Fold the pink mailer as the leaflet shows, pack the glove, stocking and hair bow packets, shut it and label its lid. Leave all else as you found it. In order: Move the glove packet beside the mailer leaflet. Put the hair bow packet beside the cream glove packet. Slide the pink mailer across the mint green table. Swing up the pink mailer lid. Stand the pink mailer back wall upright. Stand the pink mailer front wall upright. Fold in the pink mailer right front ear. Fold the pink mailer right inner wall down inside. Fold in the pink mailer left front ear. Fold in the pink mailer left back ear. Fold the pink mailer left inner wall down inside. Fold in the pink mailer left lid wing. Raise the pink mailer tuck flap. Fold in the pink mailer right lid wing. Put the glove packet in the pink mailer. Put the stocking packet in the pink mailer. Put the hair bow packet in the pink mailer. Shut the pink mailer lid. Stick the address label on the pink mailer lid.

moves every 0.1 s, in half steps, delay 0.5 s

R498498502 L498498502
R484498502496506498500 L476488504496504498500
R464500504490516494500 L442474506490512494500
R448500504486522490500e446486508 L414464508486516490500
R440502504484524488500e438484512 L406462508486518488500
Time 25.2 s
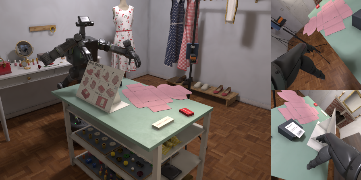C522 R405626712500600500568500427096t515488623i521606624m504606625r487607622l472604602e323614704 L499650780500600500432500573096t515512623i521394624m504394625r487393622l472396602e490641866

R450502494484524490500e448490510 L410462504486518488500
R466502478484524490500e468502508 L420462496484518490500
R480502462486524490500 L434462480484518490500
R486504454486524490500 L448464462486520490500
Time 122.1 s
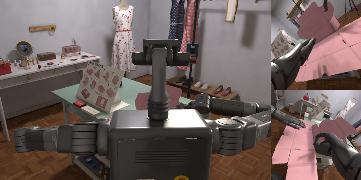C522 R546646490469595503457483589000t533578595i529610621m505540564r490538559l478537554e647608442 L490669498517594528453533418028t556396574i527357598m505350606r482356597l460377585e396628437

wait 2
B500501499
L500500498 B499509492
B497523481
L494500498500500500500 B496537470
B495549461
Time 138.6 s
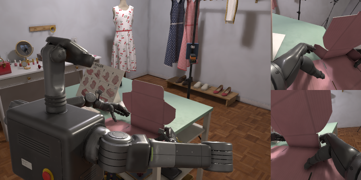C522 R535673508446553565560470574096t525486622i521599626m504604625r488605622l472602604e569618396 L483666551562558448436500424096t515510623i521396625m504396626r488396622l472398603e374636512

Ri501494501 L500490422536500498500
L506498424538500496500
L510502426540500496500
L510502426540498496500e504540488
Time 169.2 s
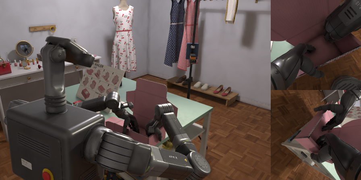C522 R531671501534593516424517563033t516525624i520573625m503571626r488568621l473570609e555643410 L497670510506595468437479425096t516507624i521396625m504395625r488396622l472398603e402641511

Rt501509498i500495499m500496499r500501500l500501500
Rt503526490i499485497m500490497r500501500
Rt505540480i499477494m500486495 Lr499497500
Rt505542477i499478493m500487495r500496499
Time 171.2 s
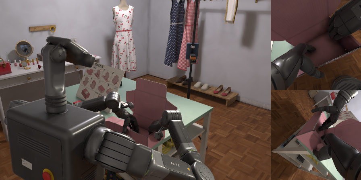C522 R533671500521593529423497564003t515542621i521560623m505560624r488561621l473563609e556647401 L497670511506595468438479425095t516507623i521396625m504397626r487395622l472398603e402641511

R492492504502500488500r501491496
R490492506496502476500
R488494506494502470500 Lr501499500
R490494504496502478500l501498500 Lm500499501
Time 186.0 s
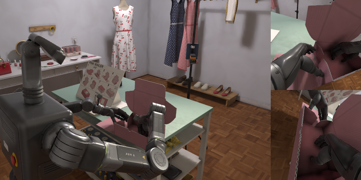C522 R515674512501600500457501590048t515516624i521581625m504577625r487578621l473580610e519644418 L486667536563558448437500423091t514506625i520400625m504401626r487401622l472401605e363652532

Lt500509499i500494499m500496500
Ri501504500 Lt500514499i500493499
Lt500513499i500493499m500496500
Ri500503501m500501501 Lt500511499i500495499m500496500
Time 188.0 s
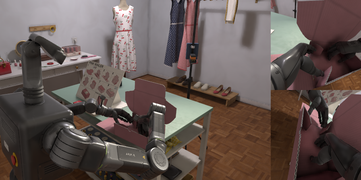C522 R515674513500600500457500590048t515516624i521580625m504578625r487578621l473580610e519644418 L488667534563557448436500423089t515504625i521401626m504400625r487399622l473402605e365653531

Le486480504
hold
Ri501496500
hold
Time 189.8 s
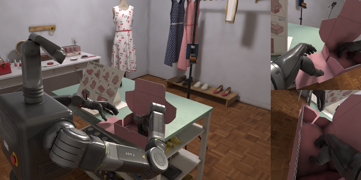C522 R515674513501600500457500590047t515516624i521579625m504577625r487578621l473580610e519644418 L466661547564563456436512424076t515499624i521408625m504408625r487407622l473413610e344637534

L460510480536498490500l499497499
L462520480536496488500i500498500
Rm500504501 L464528480536494486500
Ri501492500 L466532478536494486500
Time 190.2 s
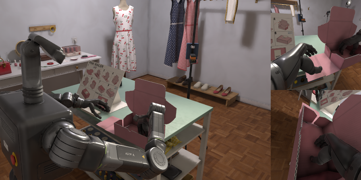C522 R515674513501600500457500590047t515516624i521579625m504577625r487578621l473580610e519644418 L455658546566570474436534431057t515487625i521416625m504415625r487414622l473417611e332628530

L468534476536494486500
L470534476534496486500
L468536476534496486500
Ri501491500 L468538478534496486500
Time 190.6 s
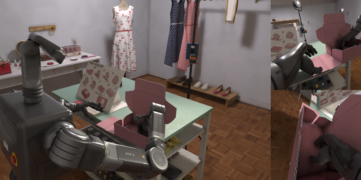C522 R515674513501600500457500590047t515516624i521579625m504577625r487578621l473580610e519644418 L447660542572569493441556442057t515489625i521417625m504417625r487416622l473417611e323635518

L474544480536494486500
L480552482536494486500
L490562488530494482500
Ri501490499 L502568498526492476500
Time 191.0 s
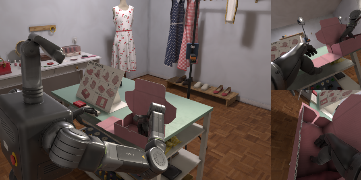C522 R515674513501600500458500591048t515516624i521579625m504578625r487578621l473580610e519644418 L440666538579560512450575457057t515489625i521417625m504417625r487416622l473417611e319650496

Rm500502500 L514578506524490472500
Ri500490499 L524578508522490474500
L538560514516494482500
Ri500490499 L552538522508498490500
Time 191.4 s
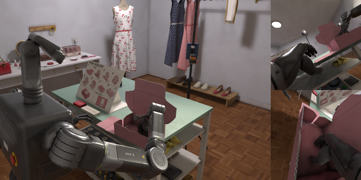C522 R515674513501600500458500591048t515516624i521579626m504579625r487578621l473580610e519644418 L434675535584546530460588476057t515489625i521417625m504417625r487416622l473417611e321659476

Rm500501501 L562516528
L560502528500500500500
L540498518
Rm500501501 L518498508
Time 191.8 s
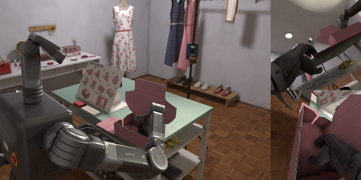C522 R515674513501600500458500591048t515516624i521578625m504579625r487578621l473580610e519644418 L437690536588524541478597489057t515489625i521417625m504417625r487416622l473417611e336672467

hold
hold
Ri501490500m500500501
Lm500500501
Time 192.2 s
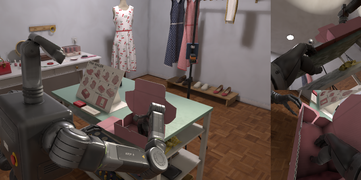C522 R515674513501600500457500591047t515516624i521578625m504579625r487578621l473580610e519644418 L448692542588520542482598491057t515489625i521417625m504417625r487416622l473417611e349679472

L502482502500506502500
L504450504498518508500
L506428504496528512500
Ri500490499 L506426504496532514500
L510436504496532514500m500500499
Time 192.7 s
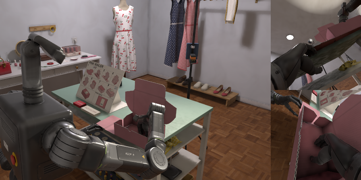C522 R515674513501600500457500591047t515516624i521578625m504578625r487578621l473580610e519644418 L449692542588521542481598491057t515489625i521417625m504417625r487416622l473417611e350679473

Rm499500500 L514446504498534514500
L518450504498536516500
L518454506498536516500m500499500e486436600
Ri501491499 L524456506498534516500
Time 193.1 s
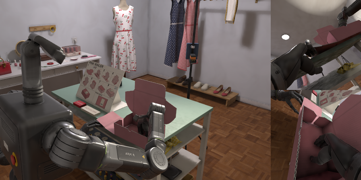C522 R515674513501600500458500591047t515516624i521578626m504578626r487578621l473580610e519644418 L450684542591525532476597492057t515489625i521417625m504417626r487416622l473417611e344675480

L532462508500534516500
L540466510502534516500
L544470512504534516500
Rm500500501 L548472512504534516500
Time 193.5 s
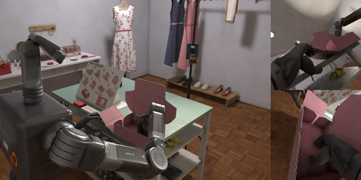C522 R514674513501600500457500590047t515516624i521577625m504578625r487578621l473580610e519644418 L452673542593535510465594497057t515489625i521417625m504418625r487416622l473417611e335664500

L552472512504536516500i500498500
Ri501492500 L554474510504536512500
L558478504504534510500
Rm500500501 L562486494502534506500
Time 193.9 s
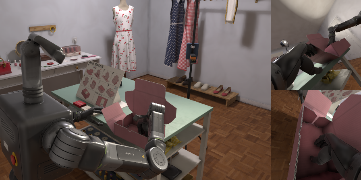C522 R514674513501600500457500590047t515516624i521577625m504578625r487578621l473580610e519644418 L457666543588545487455589507057t515489625i521418625m504417625r487416622l473417611e338651520

L566492484500534500500i500497500
L566494476498530498500
Ri500492499 L560492474500520500500
L550488474504512502500
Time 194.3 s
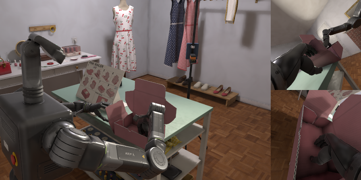C522 R515674513501600500457500590047t515516624i521577625m504578625r487578621l473580610e519644418 L466661545577554467450584521057t515489625i521418625m504417625r487416622l473417611e352645533

L544486474504504504500
Ri500495500 L540488474508500510500
Rm501503501 L532492478512498516500
Ri500496500 L526496482518498522500i500501500m500497501
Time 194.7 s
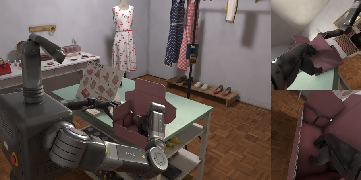C522 R515674513501600500457500590047t515516624i521577626m504578625r487578621l473580610e519644418 L479659542567555450456583533057t515489625i521417625m504417625r487416622l473417611e373645538

Rm501504501 L520500486522500526500
L514502488526498526500m500498501
Ri500496501 L510504490528496524500i500501500
Ri500497501m500503501 L508506488528494520500m499499501
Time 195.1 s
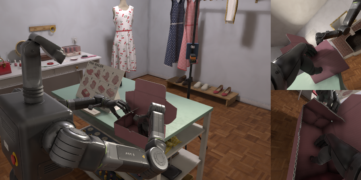C522 R515674513501600500457501590045t515516624i521575625m504576625r487578621l473580610e519644418 L487657537562558448455581537057t515489625i521416625m504419624r487416622l473417611e381644539

L508508488532490514500
L506510488534486508500
Ri500498500m499503501 L506508490536486504500
L506508490536488502500m501501500
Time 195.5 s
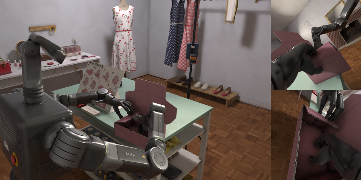C522 R515674513501600500457501590046t515516624i521576625m505577625r487578621l473580610e519644418 L491657535552575458443566548058t515489624i521416625m504417625r487416622l473417611e383637543

L506510490536488502500
Ri500498501 L504512490536490500500
L504512490536492500500
Ri501499501 L504512492538492498500
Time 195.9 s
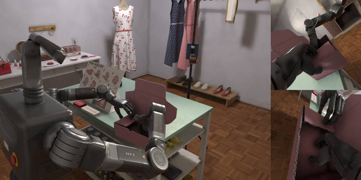C522 R515674513501600500457501590046t515516624i521576625m505578625r487578621l473580610e519644418 L492659533545587479433548556059t515490624i521417625m503416626r487416622l473417611e380629546

L504512492538492498500
L504508494530492498500i500501500
Ri501500501
hold
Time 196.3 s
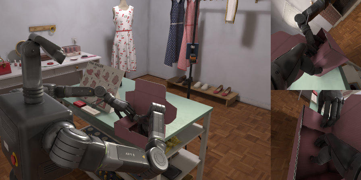C522 R515674513501600500457501590046t515516624i521576625m504578625r487578621l473580610e519644418 L492661533545589506427533560059t515490624i521417625m504416626r487416622l473417611e378623548

L502502500502500500500t499498499
Rm500502501
Ri501500500
Ri501501500m499501501 Lt500498500
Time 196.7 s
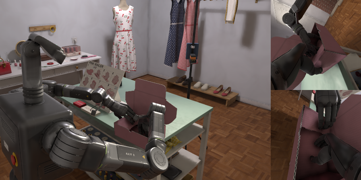C522 R515674513501600500457501590047t515516624i521576625m504578625r487578621l473580610e519644418 L492663532545584530424519563059t515490624i521417625m504416626r487416622l473417611e378619548

L502504502500500504500m500505499r500504500l499497498
L500508502502500514500r500505500l499497498
L500512504504500520500m500505500r500505500l499497498
Ri501502501 L498514504504500524500m500505500r500505500l499497498
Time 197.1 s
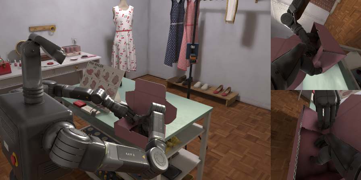C522 R515674513501600500457501590047t515516624i521577626m504578625r487578621l473580610e519644418 L492663532546583532424518562059t514490624i521417625m504416626r487416622l473417611e378620548

L498516506504500524500m500505500r500505500l499497498
L498516504504500524500t501496500i500502500m500501499l499498498
L498514506504500524500t501492500i500504500m500501500l499503498
Ri501502501m500500501 L498514504502500524500l500507498
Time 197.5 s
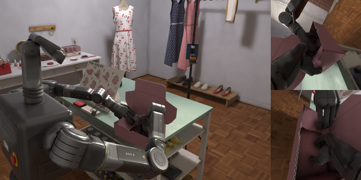C522 R515674513501600500457501590047t515516624i521577625m504578625r487578621l473580610e519644418 L492664532541585532423513563055t514489624i521417625m504421625r488420622l473417611e379619548

L498514506504500524500t500494500i500504500m500503500
Ri501503501 L496516504504500522500t500495500i500504500m500504500r500503500l500505500
L498512504504500520500t500496500i500505500m500504500r500504500l500504500
L498506502t500496500i500504500m500504500r500504500l500504500
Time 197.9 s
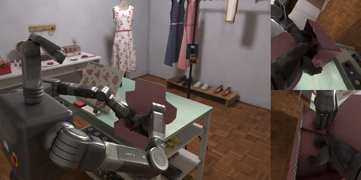C522 R515674513501600500457501590047t515516624i521577625m504579625r487578621l473580610e519644418 L491667533527590534422499563051t515486624i521418625m504424625r488425622l473417610e385617549

L500502502500500504500t500496500i500504500m500504500r500503500l500504500
Rm499499501 Li500504500m500504500r500503500l500504500
Ri501503501 Lt500496499i500504499m500504499r500503500
Lt500496499i501505499m500505499r500504500l500503500
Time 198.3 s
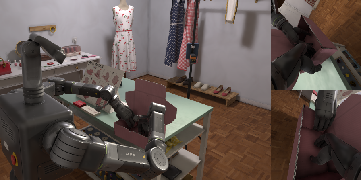C522 R515674513501600500457501590047t515516624i521577625m504579625r487578621l473580610e519644418 L489670534512592536424485563039t515478624i520422625m504426625r488427622l473425609e391615548

Ri501504501 L500500502498500498500l500503500
Rm499499501 L498498502496500492500
L496498502492500488500t500497500i500503500
L496498502490500486500t500496499i499504499m500504499
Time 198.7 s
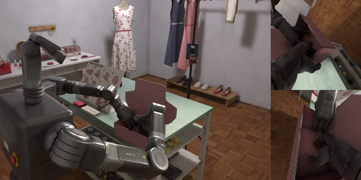C522 R515674513501600500457501590047t515516624i521577625m504579625r487578621l473580610e519644418 L489671534509593537424483563032t516474624i520426625m504430625r488431622l473430609e393615548

L498498502488500484500t500494499i499505499m500505499r500501500l500501500
Rm499498500 L498498502490500484500t501493498i500506499m500506499r500502500
Ri501505500 L498498504490500484500t501492499l500501500
L498498502490500486500t501491498i500506500m500506499r500503499l500501500
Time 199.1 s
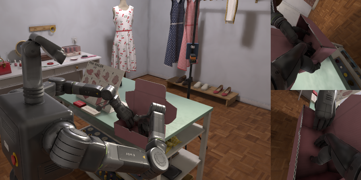C522 R515674513501600500457500590047t515516624i521577626m504579625r487578621l473580610e519644418 L489671535512593535424487563027t516472623i521428625m504431625r488435622l472433609e392615548

Rm500498501 L496498502490500486500t501490497i500506499m500506498r500504499l500501500
L498498502490500484500t501488497i500508499m501508498l500502500
Ri501505501 L498498502490500484500t502487496l500502500
L498498502488500484500t502486496i499508498m500509497r501504498l500502500
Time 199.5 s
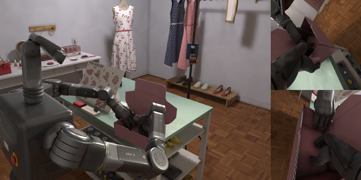C522 R515674513501600500457501590047t515516624i521577625m504578625r487578621l473580610e519644418 L489671535522593528423499564024t515470623i521431625m504433625r488435622l472434609e386618548

L498498502494498490500t502484496i499509498m500509497r501505498l500502500
Rm500498501 L500500500510498500500t502483495m500510497e500486504
L502500498522498510500t502482494i500510497r500505499
Rm501499501 L502502496528498514500t503481494i500511497m500511496
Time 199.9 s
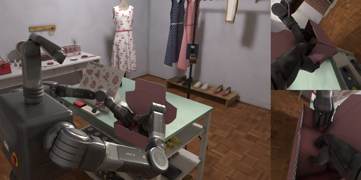C522 R515674513501600500457501590047t515516624i521577625m504578625r487578621l473580610e519644418 L489671535532592521424512563021t515469623i521432625m504434626r487435622l472436609e381620548

Ri500506501 L502502498524498514500t502479493i500512497m501512496l500501500
L500504500514498508500t502478492r500504499
Lt502476491i499513497
Ri500505501m500498501 Lt501475490i499513496l500501500
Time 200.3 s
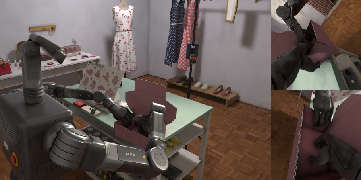C522 R515674513501600500457501590047t515516624i521577625m504578625r487578621l473580610e519644418 L488670535536591523424514564020t515468623i521433625m504434626r488435622l472437609e378621548

Lt502474489m500511495
Rm501497501 Lt501477491i500512497m500510496
L500504502502498512500t500490497i500505499m500504498r500501500
L504504500502498524500t500501500i500499500m501500500r500499500l500499500
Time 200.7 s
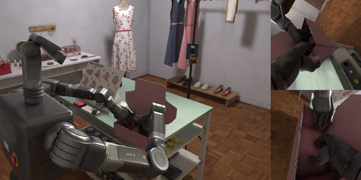C522 R515674513501600500457501590047t515516624i521578625m504579625r487578621l473580610e519644418 L489670535530589535423501564020t517469624i521434625m504435626r487438622l472439609e382618549

Ri500506501 L508506500504498530500t500501500i500499500m500499500l500498500
L508506498504498532500t500501500i500499500m500498500r500498500l500497500
L506504498502498522500t500501500i500498500m500498500r500497500l500497500
Lt500503500i500497500m500496500r500495500l500495500
Ri499506501 Li500497500
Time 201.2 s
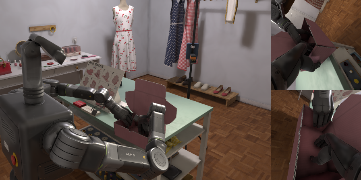C522 R515674513501600500457501590047t515516624i521577625m504578625r487578621l473580610e519644418 L489670535528589535423499564020t516469624i521434625m504435626r487438622l472439609e383618549

Lt500502499i500498500m500497500r500498500l500498500
Lt500501500i500499500
Rm500498501 Lm501500500
Ri499507501 Lm500501500
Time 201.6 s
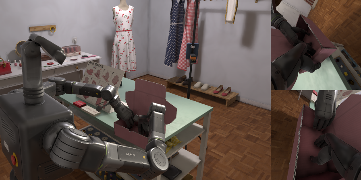C522 R515674513501600500457501590047t515516624i521577625m504578625r487578621l473580610e519644418 L489671534510592537424483563026t517473624i521431625m504433626r487436622l472436609e392615548

L500500502500500502500i500501500m500501500
hold
Ri500507501 Li500502500m500501500
hold
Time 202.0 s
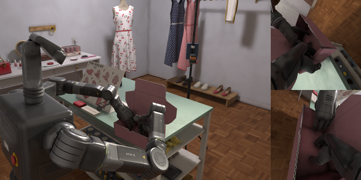C522 R515674513501600500457501590047t515516624i521577625m504577625r487578621l473580610e519644418 L489671534510592537424483563032t516475624i521427625m504429626r487432622l472433609e393615548

hold
Lt499496500i501500500m500502499r500505500l500504500
Ll500505500
Lt499496500r500505500l500505500
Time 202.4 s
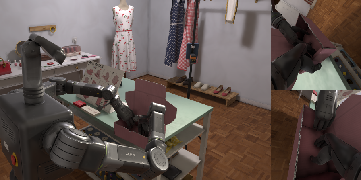C522 R515674513501600500457501590047t515516624i521577626m504578626r487578621l473580610e519644418 L489671534509593537424483563033t516475624i521427625m504429626r487432622l472433609e393615548

Lt499500500r500499500
Rm500499500 Lt501486496i499508499m500505499l500495500
Lt503469488i499517496m500509497
Ri500508500 L500500500t506456477i499525492m500514495
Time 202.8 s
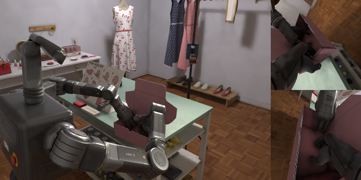C522 R515674513501600500457501590047t515516624i521577626m504578626r487578621l473580610e519644418 L489671534509593537424482563031t516474624i521427625m504429626r487434622l472434609e393615548

Ri501508500 Lr500501499
Lt505459477i499523492m500515495r501507498l500501500
Lt505463479i499520493l500503500
L510496488t505466480m500508498l500504500
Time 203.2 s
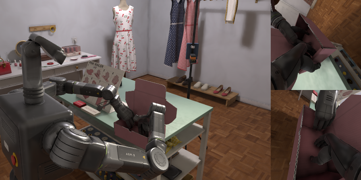C522 R515674513501600500457501590047t515516624i521577626m504577626r487578621l473580610e519644418 L489671535509593537424482563027t515471624i521428625m504431625r487435622l472437609e393615548

Ri501510501m500501501 Lr500503499
L508498490498502496500
Rm500501501 L508498492494502490500t505464478i500514494r500502500
Ri501510501 L506496492490502486500r500502500
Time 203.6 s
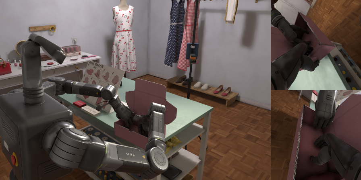C522 R515674513501600499457501590045t515516624i521576625m504576625r487578621l473580610e519644418 L488671536508592537424482562004t516459621i520440622m504441622r487437621l472433609e392615548

Rm500501501 L506496492490500484500
L508496492490500484500r500503499
Ri501510502 L508494492488500484500
Rm500501501 L506494494488502484500t506465479
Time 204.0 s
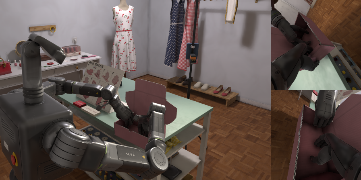C522 R515674513501600499457501590046t515516624i521577625m504577625r487578621l473580610e519644418 L488671536509593537424483562004t516460622i520442623m504442623r488442620l472437609e392615548

L506494494488502482500
Ri501510501m500501501 L506494494488500482500m501508496r501505498
L506494494488500482500
Rm500501500 L508492494490500484500t506466480i500513495r501507497
